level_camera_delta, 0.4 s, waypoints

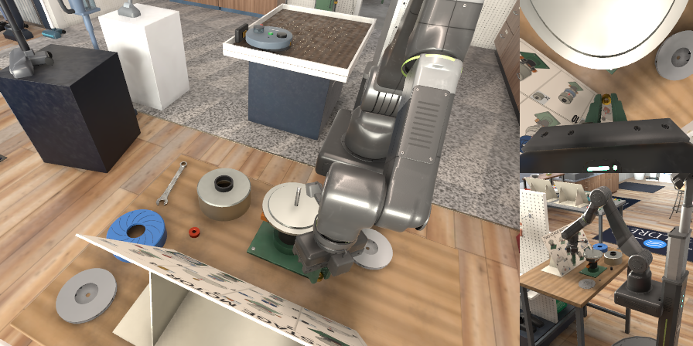R 132 523 276, 0 100 0, 94 1 35, 17. Base. Camera 614, 3 69 72, 100 -4 0

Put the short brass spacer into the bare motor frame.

R488402538500500500483 B500500500
